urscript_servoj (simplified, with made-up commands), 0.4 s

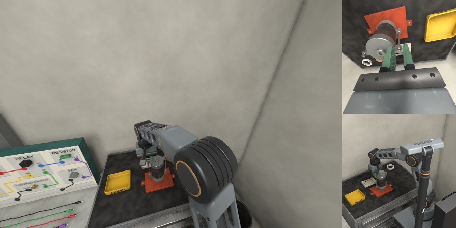R joints -20 14 98 0 68 21, 469 153 191, 0 0 -100, 1 100 0, 20. Torso joints 575. Base. Camera 28 143 673, 86 -23 -46, -25 -97 0
servoj([-0.3553, 0.2489, 1.7122, 0.0060, 1.1834, 0.3582])
rq_move(201)
set_torso([0.575])
set_base([0.000, 0.000, 0.0000])

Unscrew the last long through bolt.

servoj([-0.3541, 0.2634, 1.7314, 0.0065, 1.1500, 0.3560])
rq_move(213)
set_base([0.000, 0.000, -0.0001])
